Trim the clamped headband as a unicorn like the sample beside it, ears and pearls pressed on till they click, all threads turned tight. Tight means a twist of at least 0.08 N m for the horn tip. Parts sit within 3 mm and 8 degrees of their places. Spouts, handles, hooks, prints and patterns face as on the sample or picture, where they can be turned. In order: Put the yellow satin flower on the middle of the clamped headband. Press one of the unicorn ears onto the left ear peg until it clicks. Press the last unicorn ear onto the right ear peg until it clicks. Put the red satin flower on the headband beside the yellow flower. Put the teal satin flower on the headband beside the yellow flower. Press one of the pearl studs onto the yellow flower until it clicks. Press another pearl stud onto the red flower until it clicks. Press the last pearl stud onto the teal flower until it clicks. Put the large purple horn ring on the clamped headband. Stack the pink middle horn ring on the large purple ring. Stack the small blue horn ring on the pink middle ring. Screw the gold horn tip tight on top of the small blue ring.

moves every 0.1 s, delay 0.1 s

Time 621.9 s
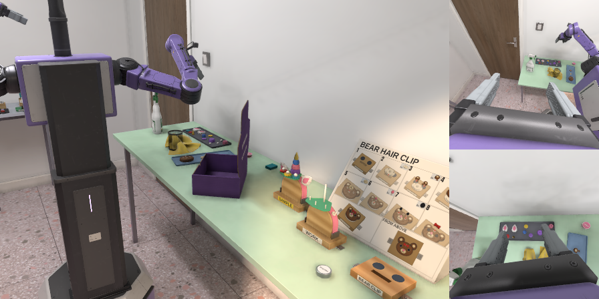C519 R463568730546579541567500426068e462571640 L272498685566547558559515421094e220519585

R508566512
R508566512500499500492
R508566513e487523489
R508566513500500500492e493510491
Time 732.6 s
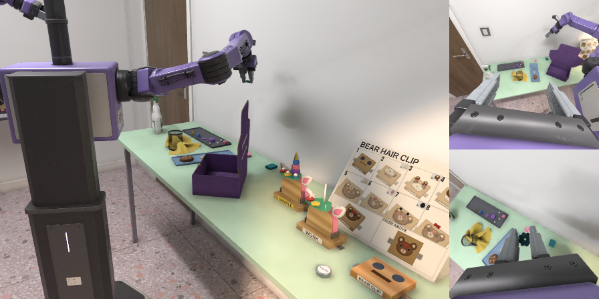C519 R529560646519579558595501467024e493531535 L332498644584547527523515404094e245519573

B429505430
B433505435
B439504440
B446504445
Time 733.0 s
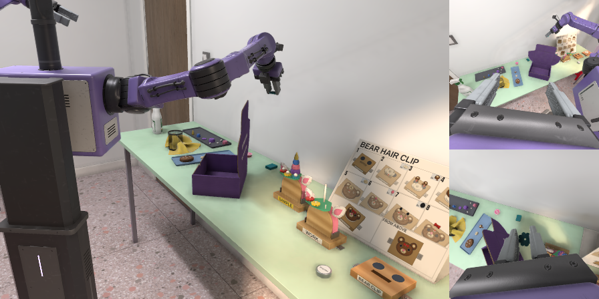C519 R548560583530579553586501449024e490532482 L355498620588547510503515401094e255519568

B453503454
R499500503 L498501503 B461502463
B470502473
R499500504 B480501481
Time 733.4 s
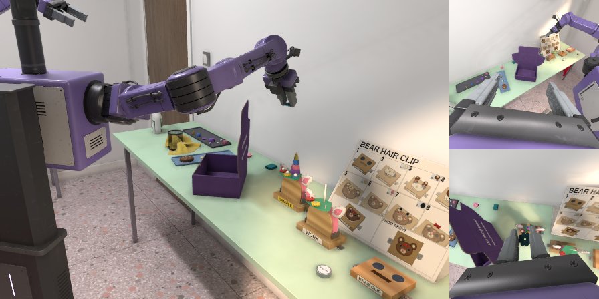C519 R553560540537579549579501438024e482532445 L367498603588547498490515402094e261519564

B490501490
R500501505 L500501504
hold
R500500503 L499501503
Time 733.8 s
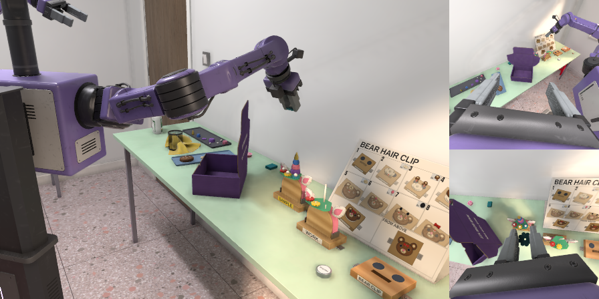C519 R553560526539579547576501435024e479532436 L369498596588547495486515402094e262519562

R500499500500499500500
R500499498
hold
hold
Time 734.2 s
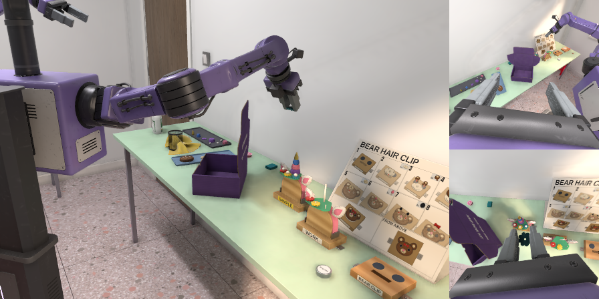C519 R553560526539579547576501435024e480532436 L369498596588547494486515402094e262520562

hold
hold
hold
R503507494500503500500
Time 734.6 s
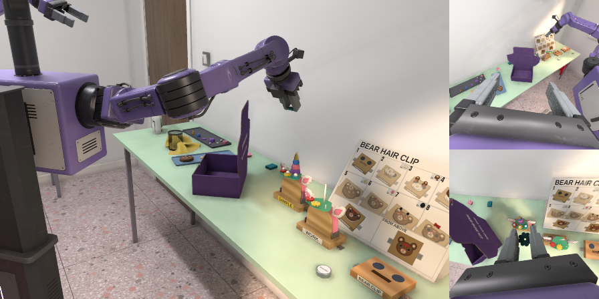C519 R553560526539579547576501435024e480532436 L370498597588547494486515402094e262520562

R508516489500507500500
R514531480500513500500
R519542472500517500500
R523550466500521500500e493501493
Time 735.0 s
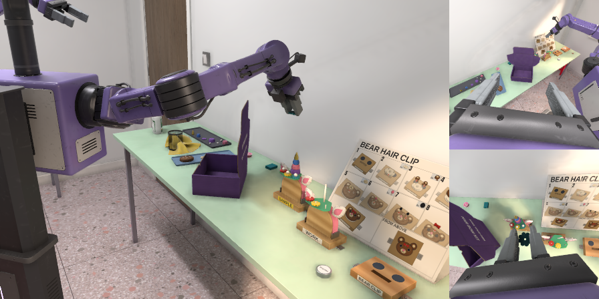C519 R555564523542579545572501431024e479532435 L369498597588547494486515402094e262520562

R525554462500523500500
R526556461500524500500
R525557461500524500500
R525557461500524500500
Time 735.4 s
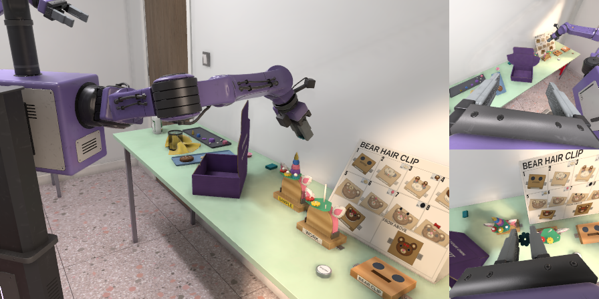C519 R563581512551579533553501415024e477533433 L370498596588547494486515402094e262520562

R525557461499524500500e508506506
R525557460499524500500e511506509
R524556461499524500500
R522552465499522499500
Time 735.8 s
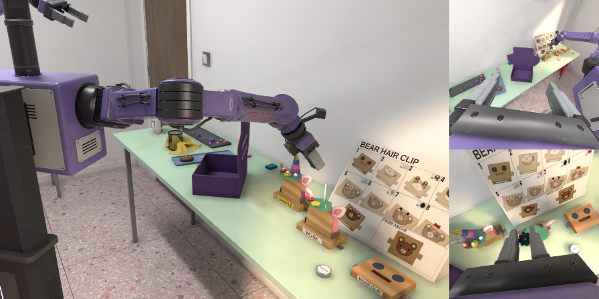C519 R571600499558579519529501404024e479536434 L370498596588547494486515402094e262520562

R518547470500519499500
R512537480500513499500
R507528489
R503516496
